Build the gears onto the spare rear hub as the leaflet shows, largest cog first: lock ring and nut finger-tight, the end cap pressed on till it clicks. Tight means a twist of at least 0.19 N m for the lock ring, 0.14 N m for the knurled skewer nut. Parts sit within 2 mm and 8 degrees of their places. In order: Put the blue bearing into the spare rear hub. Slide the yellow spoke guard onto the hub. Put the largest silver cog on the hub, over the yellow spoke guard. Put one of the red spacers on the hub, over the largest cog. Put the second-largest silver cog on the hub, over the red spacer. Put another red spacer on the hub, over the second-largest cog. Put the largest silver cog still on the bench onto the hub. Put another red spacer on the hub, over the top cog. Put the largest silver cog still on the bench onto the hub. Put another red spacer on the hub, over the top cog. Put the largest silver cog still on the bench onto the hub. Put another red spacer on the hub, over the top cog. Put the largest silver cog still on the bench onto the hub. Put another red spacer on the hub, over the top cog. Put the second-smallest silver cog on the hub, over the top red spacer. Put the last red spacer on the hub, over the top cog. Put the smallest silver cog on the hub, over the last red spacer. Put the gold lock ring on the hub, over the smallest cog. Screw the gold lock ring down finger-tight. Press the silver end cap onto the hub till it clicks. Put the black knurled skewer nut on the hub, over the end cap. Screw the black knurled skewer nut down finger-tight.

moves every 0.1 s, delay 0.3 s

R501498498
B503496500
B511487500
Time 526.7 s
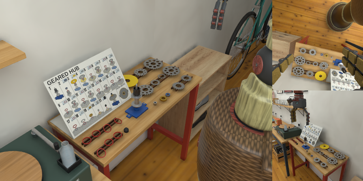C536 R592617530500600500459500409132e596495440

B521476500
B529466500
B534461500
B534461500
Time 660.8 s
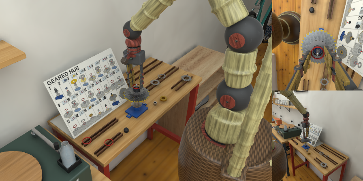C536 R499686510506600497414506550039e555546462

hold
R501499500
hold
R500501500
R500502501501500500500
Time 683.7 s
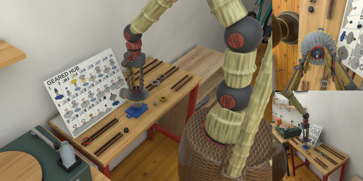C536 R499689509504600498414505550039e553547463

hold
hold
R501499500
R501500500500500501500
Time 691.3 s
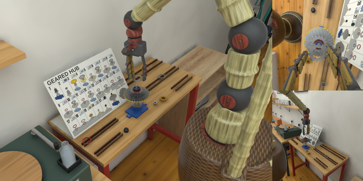C536 R500675511506600497414507550059e559543459

R501521499
R501514500
R502507499
hold
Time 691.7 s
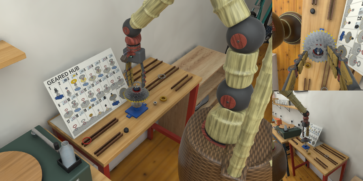C536 R499684509506600497414507551059e556546461

hold
hold
R500500501
R499503502
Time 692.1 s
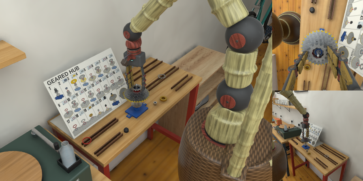C536 R499687509506600497414507551059e554547462

R500503502500500499500
R501502500
R502500498
R503500497
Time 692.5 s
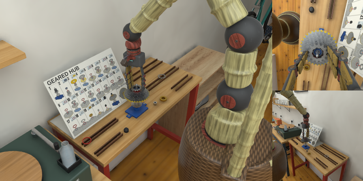C536 R499688510506600497414507551059e553548463

R504500498
R503500500500500501500
R503500500501500502500
R502500499502500503500
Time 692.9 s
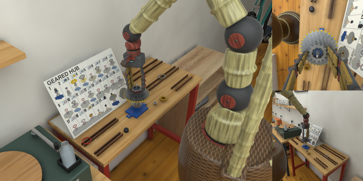C536 R499689509507600497414507551059e553548463

Re498495501
hold
R502499500500500500500
hold
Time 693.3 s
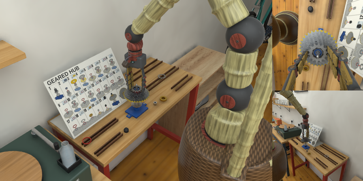C536 R499689509503600499414503551059e554547462

hold
R502499499
R502500499501500501500
R502500500501500502500
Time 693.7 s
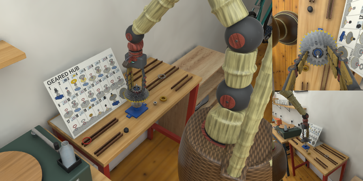C536 R499689509502600499414503551059e554547462

R502500500501500501514
R501499500500500500511
R501499500500500500500
hold
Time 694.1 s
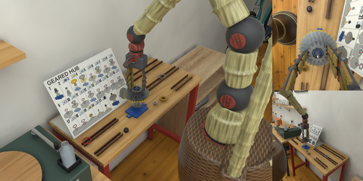C536 R499690509500600500414500551059e555546462

hold
R501499499
R501498499
R501490499
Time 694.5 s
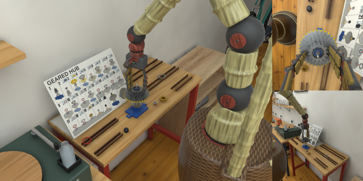C536 R499690510500600500414500551070e555546462

R500481499
R499472497
R495470494500500500480
R486481486
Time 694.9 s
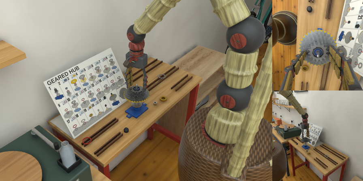C536 R499688509500600500414500551070e556546461

R477498477
R469511470
R466517466
R465519465
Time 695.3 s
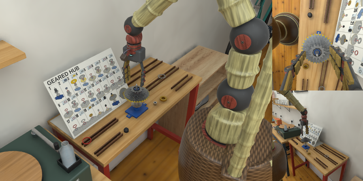C536 R495679505500600501414500551070e559543456

R466519465
R466519465
R466519465
R465519465
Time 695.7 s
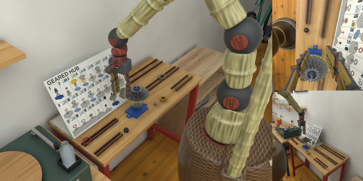C536 R480686491502600501414501551050e549546455

R465519465
R465519465
R465519465
R466519466
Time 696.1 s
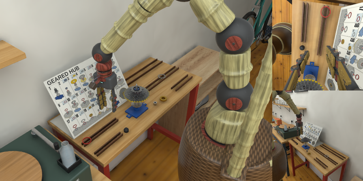C536 R464695476502600501414501551050e536552452

R467520467
R473523473
R481526481
R490522491
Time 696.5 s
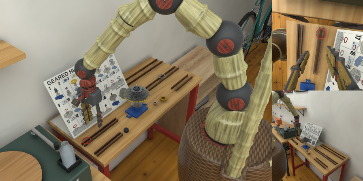C536 R449704460502600501414501551050e523560447

R497515498
R501507501
hold
hold
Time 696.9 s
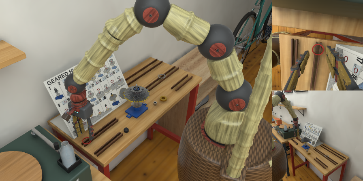C536 R441714453501600501414501551050e513569443

hold
hold
hold
hold
R502498501
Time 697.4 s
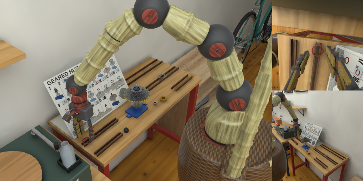C536 R441716453501600500414500551050e512570443

hold
R501498501
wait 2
R502505500
R502511500
R501512500
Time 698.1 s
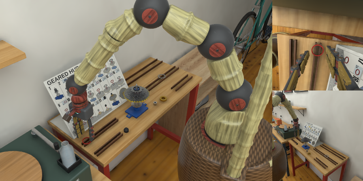C536 R441716453500600500414500551050e512570444

R500509501
hold
hold
R501497500
